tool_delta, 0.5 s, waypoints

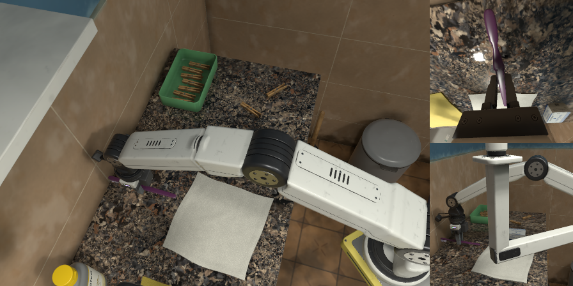R -249 864 378, 0 100 0, 29 0 96, 13. Camera 1834, -6 86 50, 100 7 0

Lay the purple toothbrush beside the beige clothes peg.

R379645491500500500487
